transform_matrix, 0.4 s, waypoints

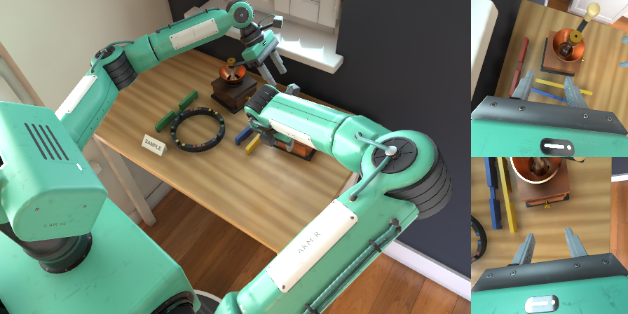R 596 20 143, 32 6 -94, 17 -98 -1, 55. L 761 159 191, 10 -55 -83, -98 -18 0, 55. Base. Camera 90 -375 908, 40 47 -79, 67 -74 -9
right matrix: 0.931 0.173 0.323 0.596 0.161 -0.985 0.063 0.020 0.329 -0.007 -0.944 0.143; gripper: 0.055
left matrix: 0.156 -0.983 0.098 0.761 -0.818 -0.184 -0.546 0.159 0.554 0.005 -0.832 0.191; gripper: 0.055
base: 0.000 0.000 0.000

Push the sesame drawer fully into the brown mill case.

done
